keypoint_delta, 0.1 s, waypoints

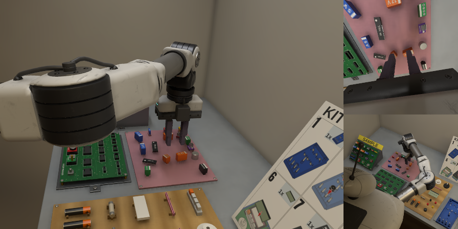R 38 377 671, -1 100 1, 97 1 26, 27. Camera 1293, 3 41 91, 100 -7 0

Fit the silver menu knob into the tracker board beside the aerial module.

R555519513504500496504500496
